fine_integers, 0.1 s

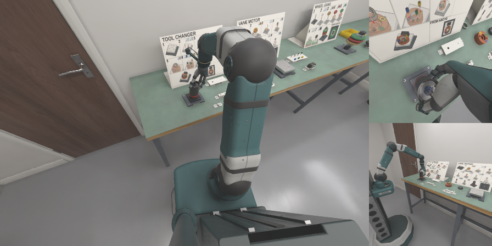R 570 48 964, -36 48 -80, 49 -63 -60, 70, tips 15 4 124, 24 88 125, 6 89 125. Base. Camera 7 166 1483, 52 -5 -85, -10 -99 0
57016,4835,96375,-23867,-8128,2579,6966,1470,394,12398,2408,8809,12508,610,8912,12468,0,0,0

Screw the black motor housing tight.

56933,4786,96371,-24924,-1845,604,5497,1657,2147,12329,2302,8068,12513,635,8049,12393,3,0,-2
